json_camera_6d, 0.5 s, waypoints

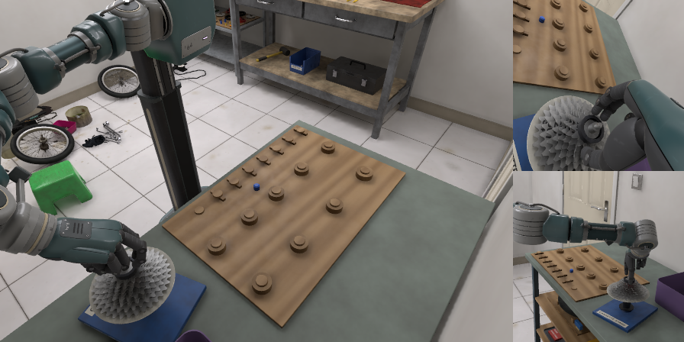R -241 160 578, 11 73 68, 95 -27 14, 44, tips 15 17 124, 24 76 125, 6 76 125, -10 40 66, -21 39 60. Base. Camera 653, -4 -74 -67
{"arm": {"position": [-0.241, 0.160, 0.578], "rotation": [-0.288, -0.632, 0.720, 0.952, -0.272, 0.142], "gripper": 0.044, "thumb": [0.015, 0.017, 0.124], "index": [0.024, 0.076, 0.125], "middle": [0.006, 0.076, 0.125], "ring": [-0.010, 0.040, 0.066], "little": [-0.021, 0.039, 0.060]}, "base": [0.000, 0.000, 0.000]}

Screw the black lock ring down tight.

{"arm": {"position": [-0.236, 0.163, 0.583], "rotation": [-0.288, -0.633, 0.719, 0.952, -0.271, 0.142], "gripper": 0.045, "thumb": [0.015, 0.017, 0.124], "index": [0.024, 0.076, 0.125], "middle": [0.006, 0.077, 0.125], "ring": [-0.010, 0.040, 0.065], "little": [-0.021, 0.039, 0.059]}, "base": [0.000, 0.000, 0.000]}
